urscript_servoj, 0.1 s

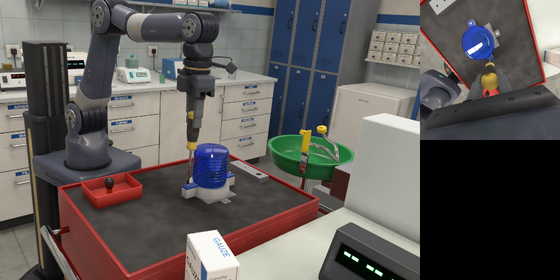R joints 4 31 55 0 95 -67, 553 -36 1106, -1 0 -100, 89 -46 -1, 31. Torso joints 451. Camera 1087 -727 1358, -54 78 -33, 81 59 7
servoj([0.0747, 0.5337, 0.9636, 0.0007, 1.6563, -1.1681])
rq_move(184)
set_torso([0.451])

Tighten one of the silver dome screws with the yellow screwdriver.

servoj([0.0782, 0.5367, 0.9686, -0.0020, 1.6456, -0.6671])
rq_move(205)
